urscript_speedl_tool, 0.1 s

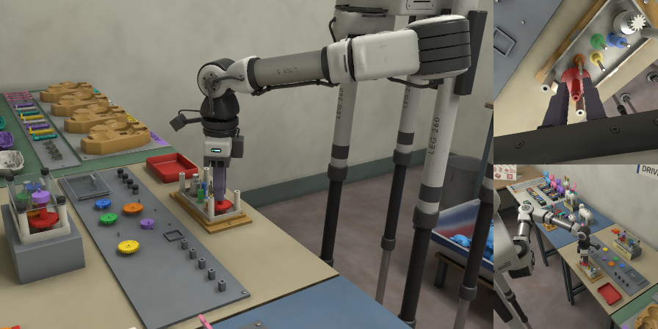R -42 404 852, 0 100 0, 6 0 100, 21. Base. Camera 457, 1 38 93, 100 -3 0

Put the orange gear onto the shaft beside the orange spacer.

speedl(in_tool([0.000, 0.001, -0.027, 0.00, 0.00, 0.00]), a=5)
rq_move(207)
set_base([0.000, 0.000, 0.00])
